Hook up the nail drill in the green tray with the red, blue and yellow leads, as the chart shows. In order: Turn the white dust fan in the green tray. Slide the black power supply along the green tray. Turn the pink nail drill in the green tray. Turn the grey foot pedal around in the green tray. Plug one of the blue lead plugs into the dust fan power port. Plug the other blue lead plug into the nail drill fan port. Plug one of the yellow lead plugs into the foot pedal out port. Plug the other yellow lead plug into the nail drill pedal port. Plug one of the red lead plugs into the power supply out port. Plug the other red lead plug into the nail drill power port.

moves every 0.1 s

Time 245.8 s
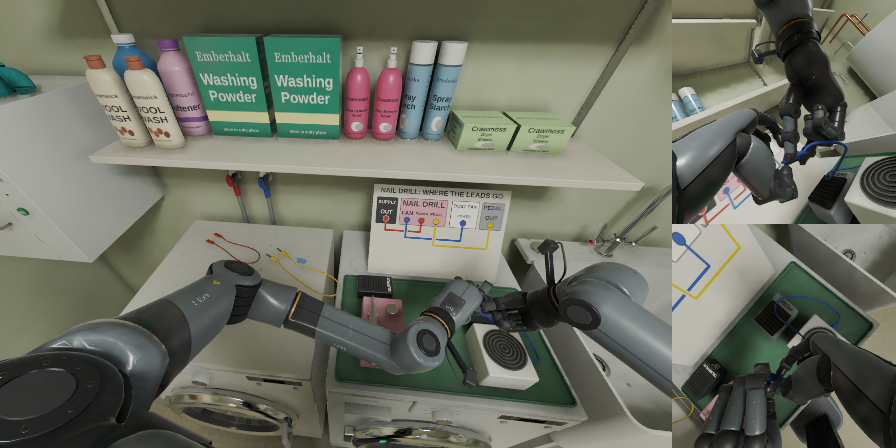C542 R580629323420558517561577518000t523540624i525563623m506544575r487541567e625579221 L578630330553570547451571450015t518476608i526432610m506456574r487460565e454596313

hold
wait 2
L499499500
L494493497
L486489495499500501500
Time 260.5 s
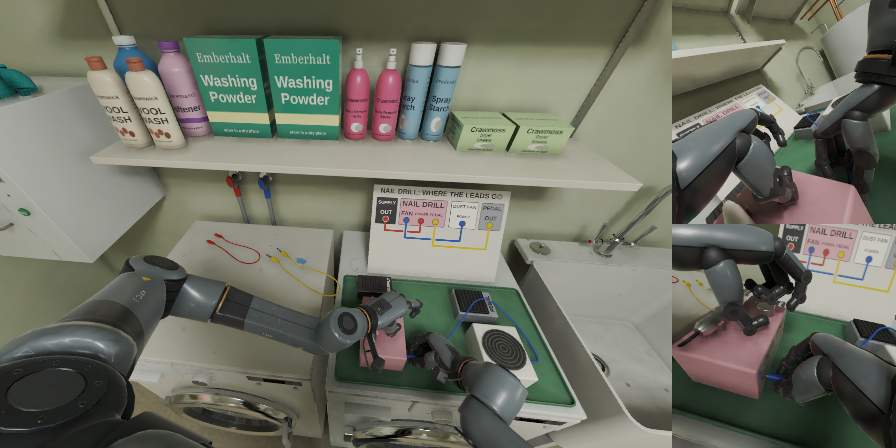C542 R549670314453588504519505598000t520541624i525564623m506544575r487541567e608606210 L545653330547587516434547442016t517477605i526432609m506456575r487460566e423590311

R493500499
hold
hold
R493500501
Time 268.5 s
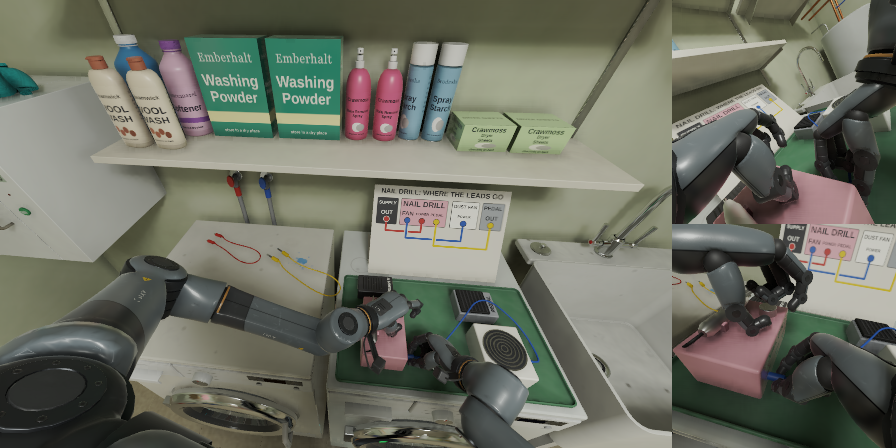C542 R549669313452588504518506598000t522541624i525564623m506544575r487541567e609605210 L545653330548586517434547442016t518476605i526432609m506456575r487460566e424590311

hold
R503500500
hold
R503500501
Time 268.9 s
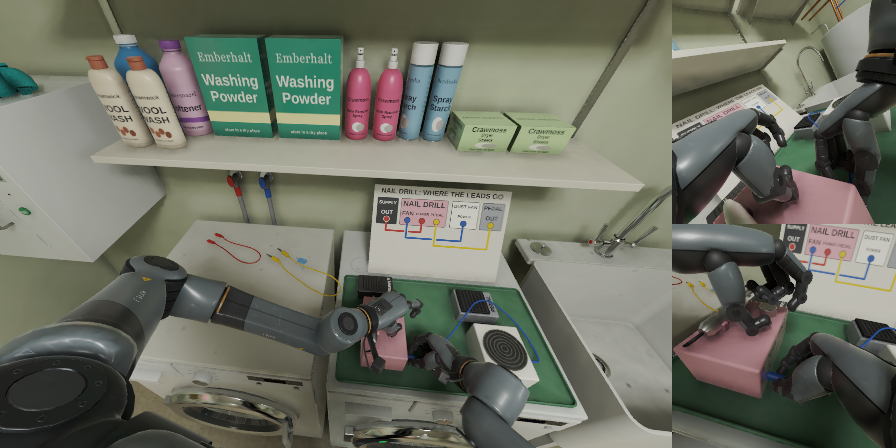C542 R549669313452588504518506598000t522541624i525564623m506544575r487541567e609605210 L545653330548586517434547442016t518476605i526432609m506456575r487460566e424590311

hold
hold
hold
hold
hold
hold
Lt499508500
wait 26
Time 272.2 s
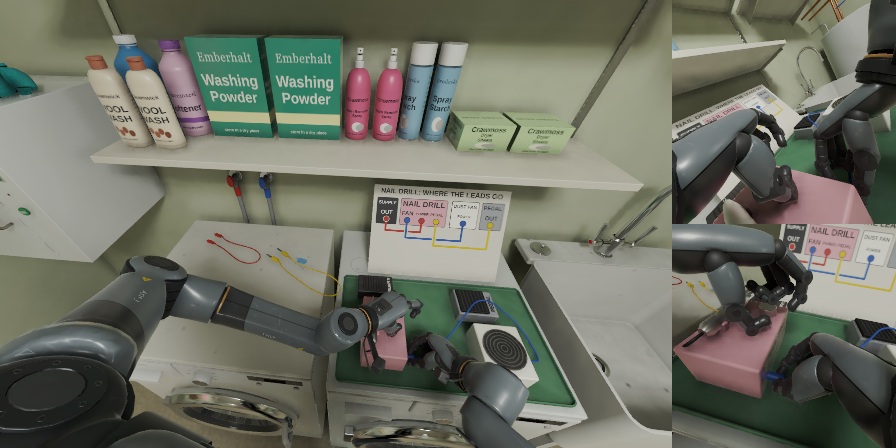C542 R549669313452588504518506598000t522541624i525564623m506544575r487541567e609605210 L545653330548586517434547442016t517476605i526432609m506456575r487460566e424590311

hold
hold
hold
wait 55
Rt493483500i500502502
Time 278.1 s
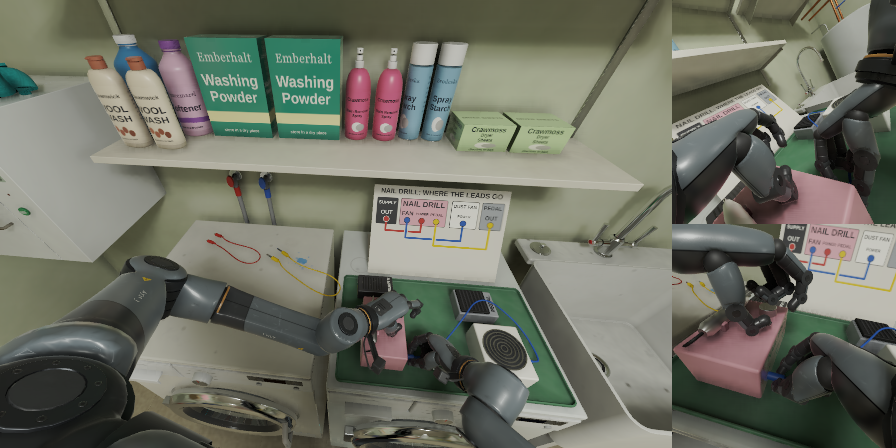C542 R549669313452588504518506598000t522541624i525564623m506544575r487541567e609605210 L545653330548586517434547442016t517476605i526432609m506456575r487460566e424590311

Rt492478499i500504502
R503500501500500500500t492477498i500504502
Rt498491500
Rt501501501i500501500
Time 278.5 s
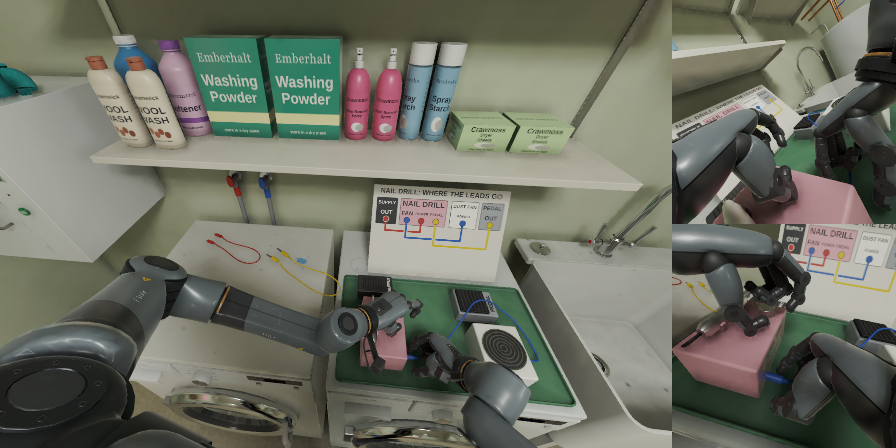C542 R550669313452588504518505598019t515520623i525568626m506544575r487541567e609605210 L545653330547586517434547442016t517476605i526432609m506456575r487460566e423590311

Rt502505501i500500499
Ri500499499
hold
R501497501 L500507499e500506496
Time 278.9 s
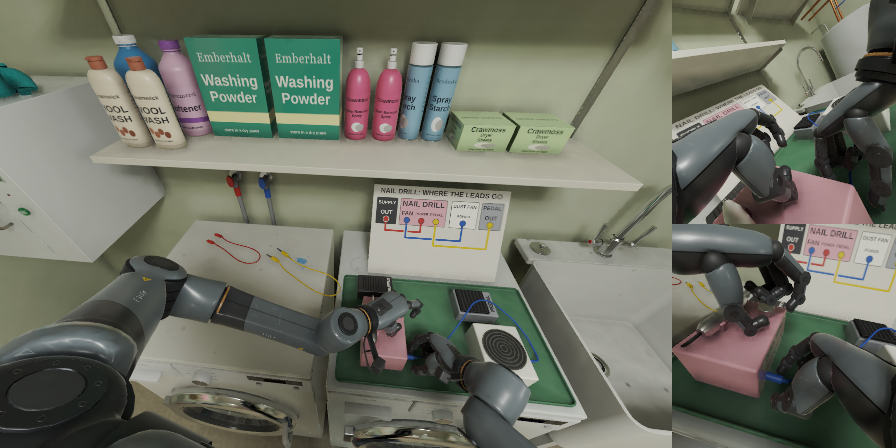C542 R550669313452588504518505598014t516525624i525568625m506544575r487541567e609605210 L545653330547586517434547442015t517476605i526432609m506456575r487460566e423590311

R502488501 L500499499e498500499
R505478503 L496489502500498499500t501508500e494493501
R510472505500501500500 L487480508500496501500t501506500e489483504
R521471510500503500500 L475479517499494504500t500497500e483474505
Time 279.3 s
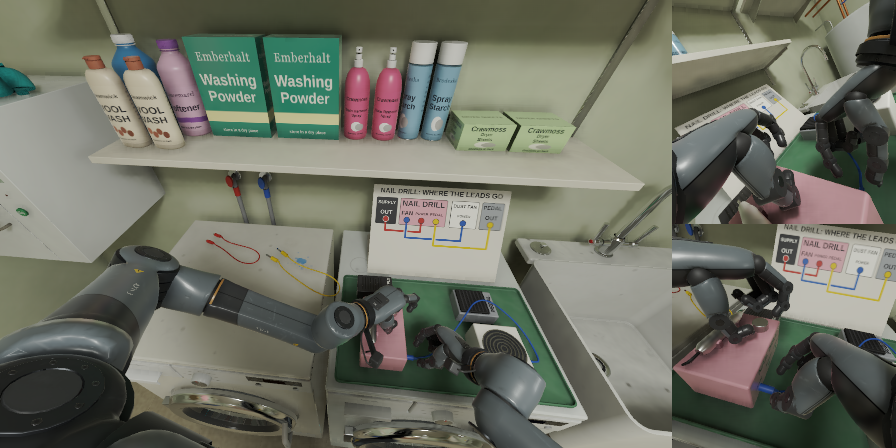C542 R553659314452588504519506598014t517525624i525568625m506544575r487541567e613600210 L541647332545587518436546439022t518482607i526432609m506456575r487460566e421585312

R537474520500505500500 L462487527497492506500t500494500e477470501
R548479527500506501500 L454494533497492507500t500493500e473470496
R553482531500506501500 L452498536497493506500e473473492
R554483531500505501500 L451500536497494505500t500498501e475475490
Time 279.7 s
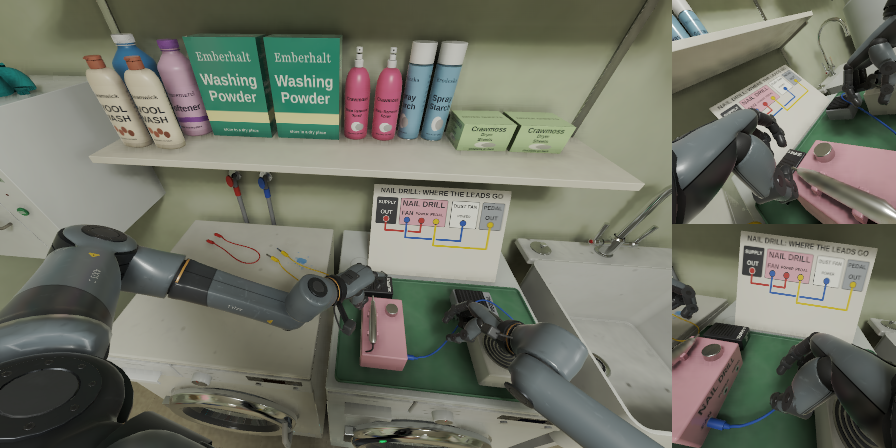C542 R573650326452587508527506596014t517525624i525568625m506544575r487541567e620590214 L521645346535592518439537430015t518475607i526432609m506456575r487460566e410573311

R555484530500505500500 L451500536497494505500e477475489
R555485530500505500500 L451499535498494505500e480476489
R554486530500505500500 L451499535497494505500e483479489
R555487530500505500500 L450500536497494505500e486481490
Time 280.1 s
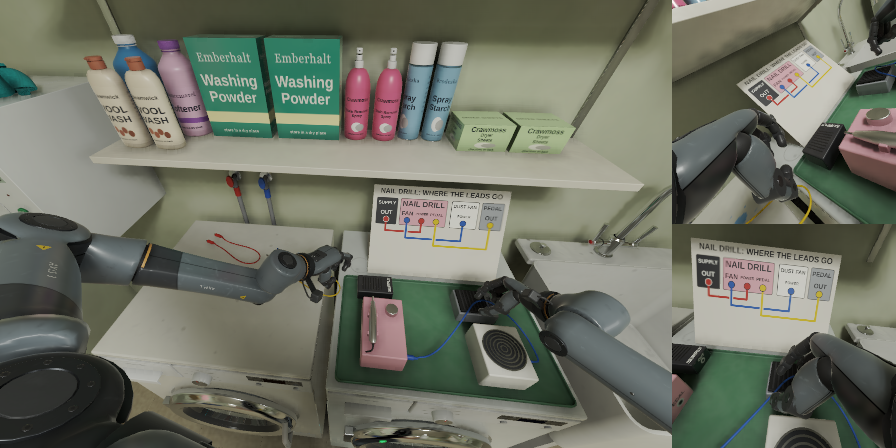C542 R597644340452587511534506594014t517525624i525568625m506544575r487541567e624581223 L499645361527595517443529423014t518475608i526432609m506456575r487460566e401563306

R555489530500506500500 L451500536497494505500e489484491
R554491530500506501500 L451500536497494504500e491486492
R553493529500506501500 L451500535497495504500e494487495
R548496526500506500500 L450501535497494505500
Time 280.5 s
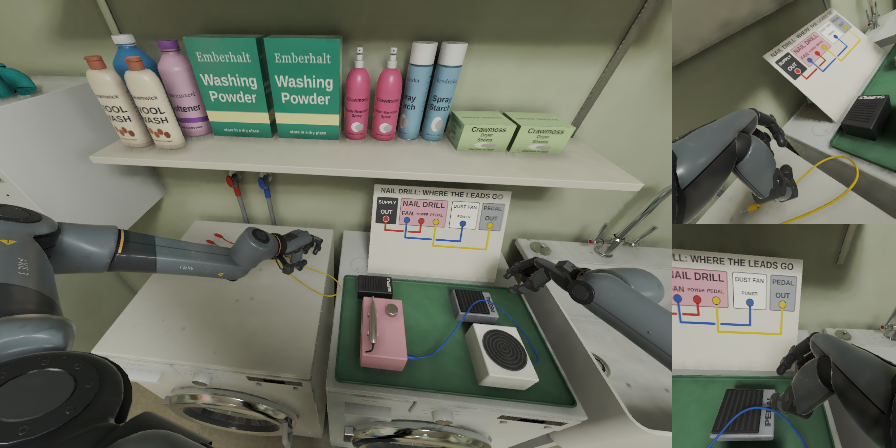C542 R620641353452586515541507591014t517525624i525568625m506544575r487541567e624577234 L478645376519597514448522418014t518475608i526432609m506456575r487460566e397556302

R538497521500506500500 L450500536497494505500
R525498514 L451499536496494505500
R512499506500502499500 L450499535496494504500
R503500501 L451502535497494505500
